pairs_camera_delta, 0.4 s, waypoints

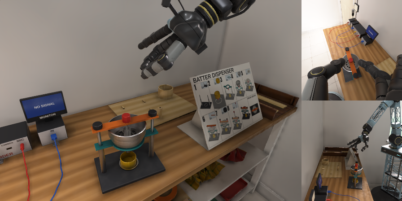R -8 -89 487, -75 61 26, -9 -48 88, 35, tips 0 -31 175, 30 125 157, 0 28 178, -30 125 157. Camera 520, 2 -88 -47

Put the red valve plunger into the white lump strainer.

position x=+1 y=-4 z=-2 rotation rx=-0.1 ry=-0.1 rz=-0.1 grip=+1 thumb thumb_x=+0 thumb_y=+0 thumb_z=+0 index index_x=+0 index_y=+0 index_z=+1 middle middle_x=+0 middle_y=+1 middle_z=+0 ring ring_x=+0 ring_y=+0 ring_z=+0
